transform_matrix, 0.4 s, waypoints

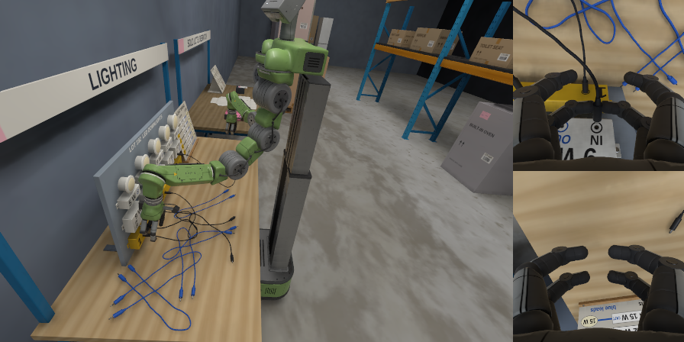R 271 -484 919, 0 0 -100, 18 98 0, 22, tips 18 -19 131, 18 19 131, -18 19 131, -18 -20 131. L 493 458 912, 14 0 -99, -1 100 0, 58, tips 19 39 142, 18 -35 144, -18 -12 129, -18 11 129. Base. Camera 171 1117 1636, -6 -84 -54, -100 1 10
right matrix: -0.984 0.178 0.002 0.271 0.178 0.984 0.002 -0.484 -0.001 0.002 -1.000 0.919; gripper: 0.022; thumb: 0.018 -0.019 0.131; index: 0.018 0.019 0.131; middle: -0.018 0.019 0.131; ring: -0.018 -0.020 0.131
left matrix: -0.991 -0.011 0.136 0.493 -0.012 1.000 -0.002 0.458 -0.136 -0.003 -0.991 0.912; gripper: 0.058; thumb: 0.019 0.039 0.142; index: 0.018 -0.035 0.144; middle: -0.018 -0.012 0.129; ring: -0.018 0.011 0.129
base: 0.000 0.000 0.000

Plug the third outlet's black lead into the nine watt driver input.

right matrix: -0.984 0.178 0.002 0.271 0.178 0.984 0.002 -0.484 -0.001 0.003 -1.000 0.919; thumb: 0.018 -0.020 0.131; middle: -0.018 0.020 0.131; ring: -0.018 -0.019 0.131
left matrix: -0.991 -0.011 0.136 0.500 -0.011 1.000 -0.002 0.458 -0.136 -0.004 -0.991 0.915; gripper: 0.057; thumb: 0.019 0.040 0.143; middle: -0.018 0.009 0.115; ring: -0.018 -0.010 0.115
